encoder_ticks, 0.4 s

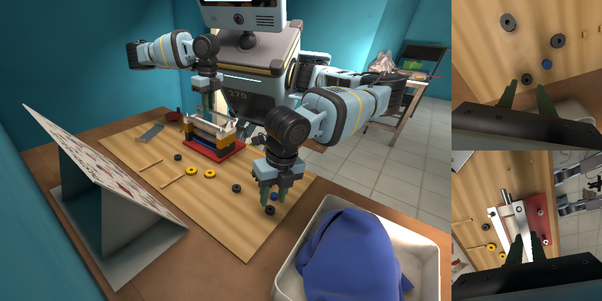R joints 135 19 -77 115 -76 100 -161, 393 -28 160, 0 1 -100, -98 18 0, 17. L joints 137 45 -104 83 -81 85 84, 602 312 64, 0 0 -100, -74 67 0, 39. Torso joints 266. Base. Camera 1002 401 470, -72 -42 -55, -51 86 2
3580,2263,1166,3356,1185,3183,212,17,3609,2565,861,2992,1125,3018,3001,39,266,0,0,2048

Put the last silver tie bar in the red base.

3570,2265,1159,3363,1173,3176,213,0,3609,2565,861,2992,1125,3018,3001,39,266,0,0,2048
